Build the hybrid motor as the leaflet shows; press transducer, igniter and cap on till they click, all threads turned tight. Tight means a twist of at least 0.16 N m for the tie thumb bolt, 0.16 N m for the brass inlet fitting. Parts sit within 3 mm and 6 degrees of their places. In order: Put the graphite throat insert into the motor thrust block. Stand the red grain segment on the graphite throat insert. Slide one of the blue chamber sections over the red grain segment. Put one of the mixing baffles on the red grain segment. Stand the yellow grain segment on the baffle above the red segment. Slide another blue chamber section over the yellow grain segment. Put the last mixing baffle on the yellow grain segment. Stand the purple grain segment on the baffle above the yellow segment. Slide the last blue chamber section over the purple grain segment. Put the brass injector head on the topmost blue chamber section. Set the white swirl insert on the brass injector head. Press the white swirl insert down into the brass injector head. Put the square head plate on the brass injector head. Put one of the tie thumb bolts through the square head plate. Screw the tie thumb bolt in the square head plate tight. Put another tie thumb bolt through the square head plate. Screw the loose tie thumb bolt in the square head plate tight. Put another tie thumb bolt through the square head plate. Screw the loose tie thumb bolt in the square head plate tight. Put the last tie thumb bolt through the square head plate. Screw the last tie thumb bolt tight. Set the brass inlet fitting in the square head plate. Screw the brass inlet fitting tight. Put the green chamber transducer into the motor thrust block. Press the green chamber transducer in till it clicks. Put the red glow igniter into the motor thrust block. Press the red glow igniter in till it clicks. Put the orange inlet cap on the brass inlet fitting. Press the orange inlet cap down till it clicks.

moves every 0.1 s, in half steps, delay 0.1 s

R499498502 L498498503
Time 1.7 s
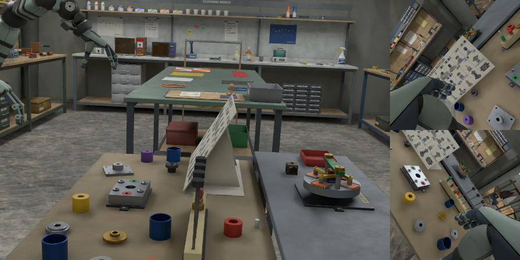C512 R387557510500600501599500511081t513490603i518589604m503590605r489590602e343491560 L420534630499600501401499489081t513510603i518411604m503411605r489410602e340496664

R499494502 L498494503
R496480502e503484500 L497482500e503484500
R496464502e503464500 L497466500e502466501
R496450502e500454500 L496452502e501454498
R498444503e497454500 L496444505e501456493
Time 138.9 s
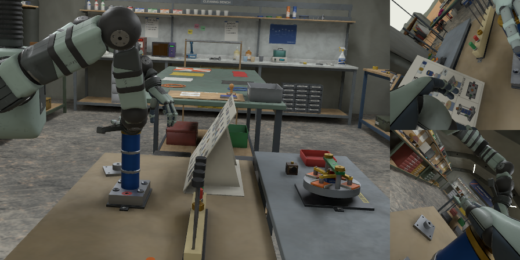C512 R448586586486588546486452587025t546587562i522620581m504628585r486621582e458503503 L472577624500600500418500557062t513498605i520424606m505423606r491466555e399505675

hold
hold
R504540495501500511500
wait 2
R502540497502500514500
R502540497502500520500
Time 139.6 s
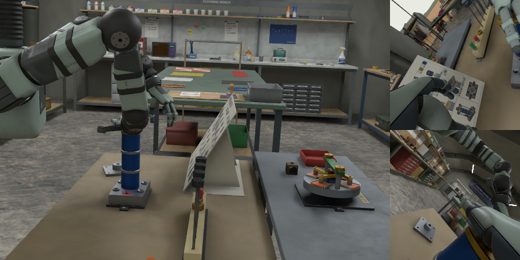C512 R448585586483587547487451586025t546587562i522620581m504628585r486621582e458504502 L472577624500600500418500557062t513498605i520424606m505423606r491466555e399505675

R504540495501500521500
R504540495501500521500
R502542494503500522500
R502542494503498522500
hold
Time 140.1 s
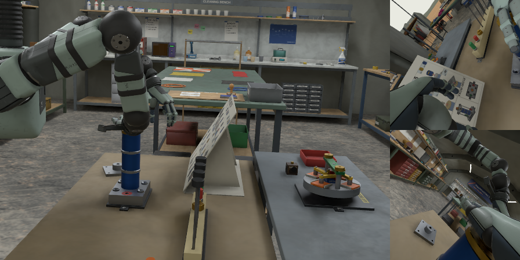C512 R447585586477585547492450586025t546587562i522620581m504628585r486621582e459505501 L472577624500600500418500557062t513498605i520424606m505423606r491466555e399505675

hold
R502534497503500512500
R502526497501500511500
R500514497503500510500
R497504498
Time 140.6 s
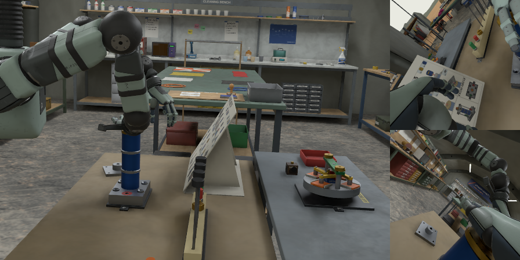C512 R447585586476585547492450586025t546587562i522620581m504628585r486621582e459505501 L472577624500600500418500557062t513498605i520424606m505423606r491466555e399505675

R497492498503498505500
R497482498503498502500
R496474499503500500500
R494474498501500498500
R496484499
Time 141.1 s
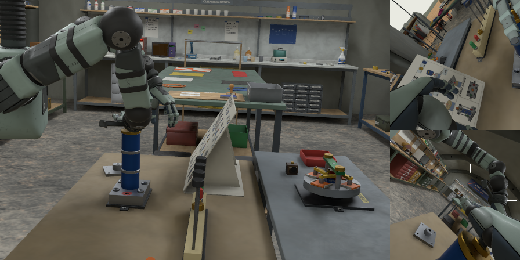C512 R447581586475585547492450586025t546587562i522620581m504628585r486621582e457502500 L473577624499600500418499557062t513498605i520424606m505423606r491466555e398505675

hold
hold
hold
hold
R500508497500500490500
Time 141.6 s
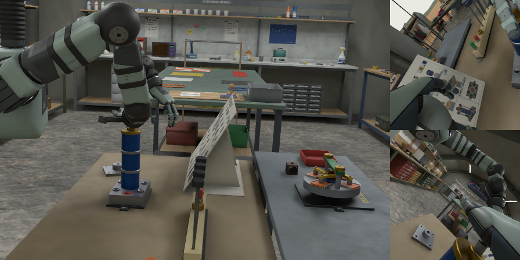C512 R447579586475585547492450586025t546587562i522620581m504628585r486621582e456500499 L473577624499600500418499557062t513498605i520424606m505423606r491466555e398505675

R503518500502500478500
R503520500501500476500
R503520500500500477500
R500516500
R498512499
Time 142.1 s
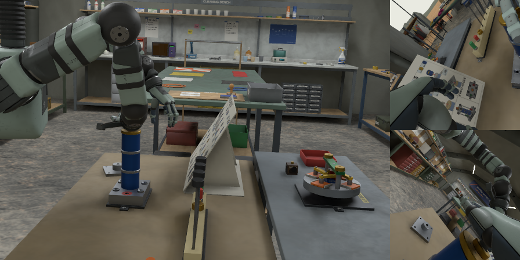C512 R448583586487587547485451586025t546587562i522620581m504628585r486621582e456500501 L473577624499600500418499557062t513498605i520424606m505423606r491466555e398505675

R498508499
hold
R500502497
R501502498
R504502498
